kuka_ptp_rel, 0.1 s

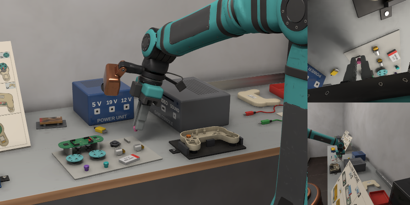R joints -7 -5 117 17 65 -85, 586 123 57, 3 27 -96, -100 9 0, 12. Camera -591 572 542, 87 -37 -32, -39 -92 1

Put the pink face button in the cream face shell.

PTP_REL {A1 0.54, A2 -0.94, A3 0.27, A4 -0.29, A5 -0.22, A6 3.46}
GRIP(10.1)
